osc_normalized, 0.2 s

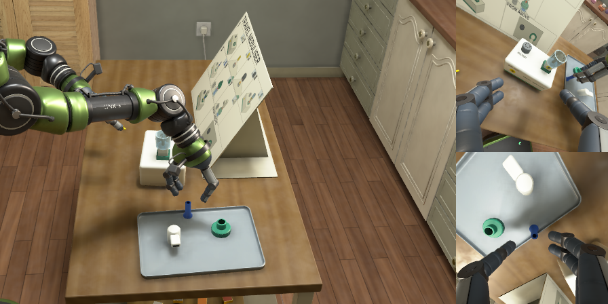R 560 -290 80, 0 0 -100, -50 87 0, 52, tips 0 -35 145, 12 34 146, -12 34 146. L 506 -24 152, 56 -43 -71, -27 -90 34, 90, tips 0 54 146, 12 -53 146, -12 -53 146. Base. Camera -55 -1148 980, 52 62 -59, 79 -61 6

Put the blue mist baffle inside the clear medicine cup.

[-0.006, 0.003, -0.039, 0.000, 0.000, 0.000, 0.33, 0.000, 0.015, 0.000, 0.000, -0.013, 0.000, 0.000, -0.017, 0.000, 0.000, 0.000, 0.000, 0.000, 0.000, 0.000, -0.43, 0.000, 0.000, 0.000, 0.000, 0.000, 0.000, 0.000, 0.000, 0.000, 0.000, 0.000, 0.000]
